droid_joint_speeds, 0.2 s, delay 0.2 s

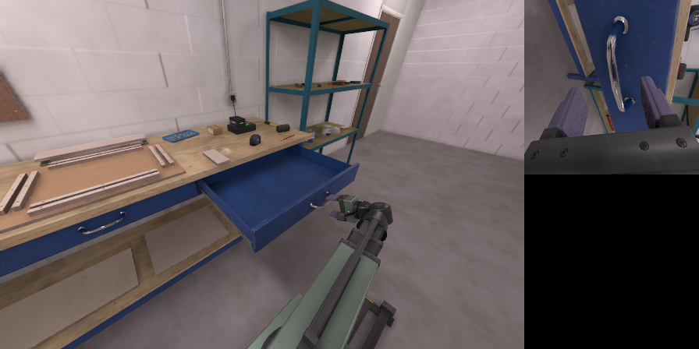R joints 84 47 47 65 -84 3, 267 -492 805, 91 0 -41, 41 0 91, 66. Torso joints 411. Base. Camera 24 112 1315, 65 -55 -52, -65 -76 0

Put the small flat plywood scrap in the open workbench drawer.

[0.00, 0.000, 0.000, -0.02, 0.00, 0.00, 0.30, 0.101, 0.000, 0.000, 0.00]
